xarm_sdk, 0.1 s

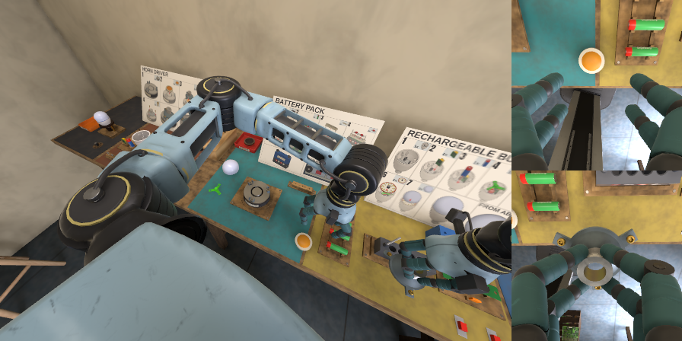R 394 -163 197, 0 0 -100, 26 -96 0, 10, tips 18 -15 129, 19 11 130, -19 11 130, -19 -13 130. L 367 42 175, 1 0 -100, 26 -96 0, 64, tips 19 40 131, 19 -40 131, -19 -40 131, -19 40 131. Base. Head 41 50. Camera 111 50 617, 48 42 -77, 66 -75 0
right.set_servo_cartesian([393.8, -163.2, 197.2, -179.8, -0.1, 15.3])
right.set_gripper_position(77)
right.move_thumb(18.5, -15.3, 129.4)
right.move_index(18.6, 11.0, 130.5)
right.move_middle(-18.6, 10.6, 129.9)
right.move_ring(-18.6, -13.3, 130.1)
left.set_servo_cartesian([366.8, 41.7, 175.3, -180.0, -0.4, 15.2])
left.set_gripper_position(487)
left.move_thumb(18.7, 40.1, 130.8)
left.move_index(18.6, -40.1, 131.0)
left.move_middle(-18.6, -39.8, 130.9)
left.move_ring(-18.6, 39.7, 130.7)
base.move(0.0, 0.0, 0.0)
head.move(41.4, 50.3)

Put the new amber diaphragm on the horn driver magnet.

right.set_servo_cartesian([393.7, -163.4, 197.6, -179.8, -0.1, 15.4])
right.set_gripper_position(0)
right.move_thumb(18.5, -6.6, 126.4)
right.move_index(19.6, -8.0, 121.5)
right.move_middle(-17.6, -7.3, 120.1)
right.move_ring(-17.6, 9.6, 118.2)
left.set_servo_cartesian([365.2, 42.7, 169.8, -180.0, -0.4, 15.2])
left.set_gripper_position(491)
left.move_thumb(18.7, 40.3, 130.8)
left.move_index(18.6, -40.4, 131.0)
left.move_middle(-18.6, -40.3, 130.9)
left.move_ring(-18.6, 40.1, 130.7)
head.move(41.3, 50.3)
